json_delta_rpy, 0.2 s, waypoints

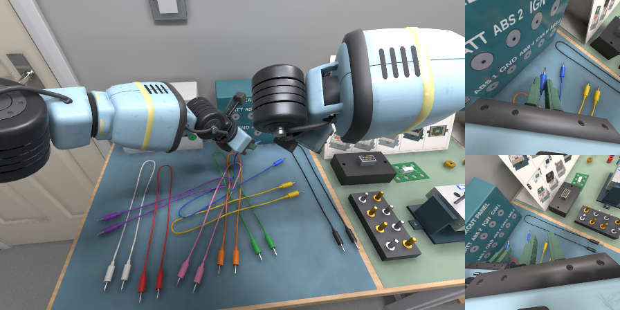R 548 -156 201, 49 -46 -74, -69 -73 -1, 23. L 665 -53 75, 41 -54 -74, -81 -59 -1, 11. Base. Head 0 46. Camera 193 0 514, 70 0 -72, 0 -100 0

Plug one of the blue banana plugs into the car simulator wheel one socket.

{"right": {"position": {"x": 32.9, "y": 24.7, "z": -28.2}, "rotation": {"roll": 0.0, "pitch": -0.1, "yaw": -4.8}}, "left": {"position": {"x": -19.6, "y": 63.8, "z": 27.3}, "rotation": {"roll": 0.0, "pitch": 0.4, "yaw": -0.2}, "grip": 0.00}, "base": {"forward": -0.2, "left": 0.0, "turn_left": 0.0}}
